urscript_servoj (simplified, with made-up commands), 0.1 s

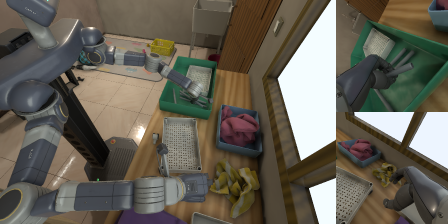R joints 62 90 -81 69 106 -57 0, 616 -332 227, 4 34 -94, 99 14 9, 52, tips 15 13 124, 24 80 125, 7 80 125, -10 40 66, -21 39 60. L joints 9 76 -82 40 41 -99 92, 628 213 50, -22 5 -97, -40 -92 4, 0, tips 15 -46 123, 24 -51 125, 5 -50 124, -10 -43 56, -22 -42 51. Torso joints 573. Base. Camera 547 -509 788, -7 64 -76, 99 12 1
right: servoj([1.0838, 1.5788, -1.4101, 1.2051, 1.8540, -0.9914, 0.0032])
right: rq_move(117)
right: set_thumb([0.015, 0.013, 0.124])
right: set_index([0.024, 0.080, 0.125])
right: set_middle([0.007, 0.080, 0.125])
right: set_ring([-0.010, 0.040, 0.066])
right: set_little([-0.021, 0.039, 0.060])
left: servoj([0.1546, 1.3223, -1.4269, 0.6927, 0.7216, -1.7331, 1.5970])
left: rq_move(255)
left: set_thumb([0.015, -0.046, 0.123])
left: set_index([0.024, -0.051, 0.125])
left: set_middle([0.005, -0.050, 0.124])
left: set_ring([-0.010, -0.043, 0.056])
left: set_little([-0.022, -0.042, 0.051])
set_torso([0.573])
set_base([0.000, 0.000, 0.0000])

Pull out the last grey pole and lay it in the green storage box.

right: rq_move(116)
right: set_index([0.023, 0.079, 0.125])
right: set_middle([0.007, 0.081, 0.125])
right: set_ring([-0.010, 0.041, 0.066])
left: servoj([0.1428, 1.2999, -1.4650, 0.6625, 0.7408, -1.6845, 1.6176])
left: set_thumb([0.018, -0.062, 0.115])
left: set_index([0.021, -0.041, 0.120])
left: set_middle([0.005, -0.043, 0.120])
left: set_ring([-0.011, -0.044, 0.056])
set_base([0.000, 0.000, 0.0002])
